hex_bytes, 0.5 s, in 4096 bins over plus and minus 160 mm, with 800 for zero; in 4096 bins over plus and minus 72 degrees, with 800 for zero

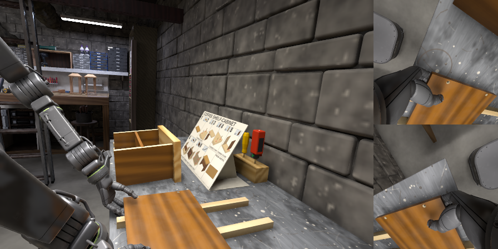R -72 360 377, 73 24 64, -18 97 -16, 32, tips 13 27 105, 17 75 105, 3 68 105, -11 68 102, -23 71 91. L -150 361 595, 97 24 -3, 24 -97 -1, 25, tips 12 -29 105, 18 -66 106, 4 -67 106, -11 -67 102, -23 -76 91. Base. Camera 406, 1 19 98, 100 -5 0

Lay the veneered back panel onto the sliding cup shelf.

800800800800800800B0180284E801800800800800800800800800800800800800800800800800800800CAF8077B6801800800800800800800800800800800800800800800800
